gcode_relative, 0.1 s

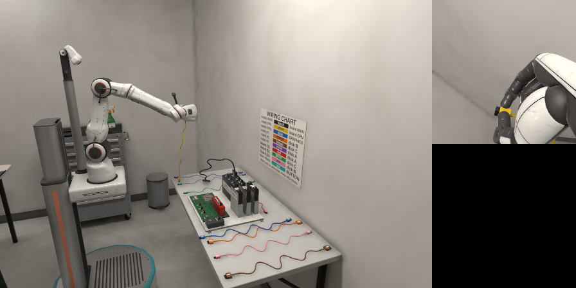R 599 161 508, -13 97 -20, 99 13 0, 0, tips 22 52 155, 26 79 158, 9 64 89, -14 61 79, -31 59 72. Base. Camera 197 -1598 814, 33 90 -29, 94 -34 -1

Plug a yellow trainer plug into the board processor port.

G91 G1 X1.1 Y5.7 Z6.6 A0.9 B0.4 C-2.0 S0.0
